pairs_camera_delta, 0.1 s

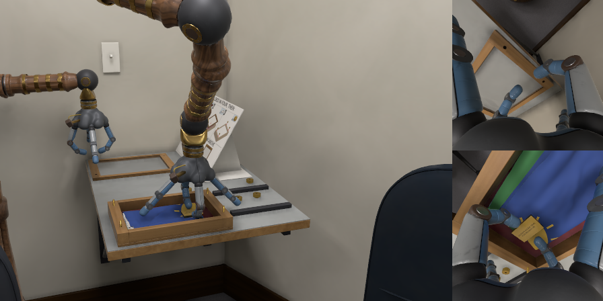R -103 186 1362, -4 96 27, -35 -27 90, 48, tips 0 -34 163, 146 0 158, 0 34 163, -146 0 157. L -515 12 1745, -1 96 29, -94 9 -34, 40, tips 0 30 163, 144 0 159, 0 -30 163, -146 0 158. Base. Camera 587, 1 -96 -29

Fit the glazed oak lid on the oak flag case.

R: position x=+2 y=-8 z=-1 rotation rx=+0.9 ry=+0.5 rz=-1.7 grip=+1 index index_x=-1 index_y=+0 index_z=+0 middle middle_x=+0 middle_y=+1 middle_z=+0 ring ring_x=+0 ring_y=+0 ring_z=+0 | L: position x=+0 y=+0 z=+0 thumb thumb_x=+0 thumb_y=+0 thumb_z=+0 index index_x=+2 index_y=+0 index_z=-2 middle middle_x=+0 middle_y=-1 middle_z=-1 ring ring_x=+0 ring_y=+0 ring_z=+0 | base forward=+0 left=+0 turn_left=+0.0
